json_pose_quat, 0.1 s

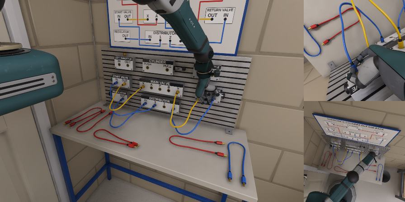R 709 -322 169, 46 -64 -62, -12 64 -76, 0, tips 20 35 106, 19 57 108, 6 44 61. Camera -60 -391 466, 82 42 -39, 47 -88 2
{"arm": {"position": [0.709, -0.322, 0.169], "rotation": [0.189, -0.151, 0.887, -0.394], "gripper": 0.000, "thumb": [0.020, 0.035, 0.106], "index": [0.019, 0.057, 0.108], "middle": [0.006, 0.044, 0.061]}}

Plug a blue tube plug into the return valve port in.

{"arm": {"position": [0.712, -0.325, 0.168], "rotation": [0.188, -0.141, 0.887, -0.397], "thumb": [0.020, 0.055, 0.094], "index": [0.023, 0.038, 0.094], "middle": [0.007, 0.045, 0.063]}}
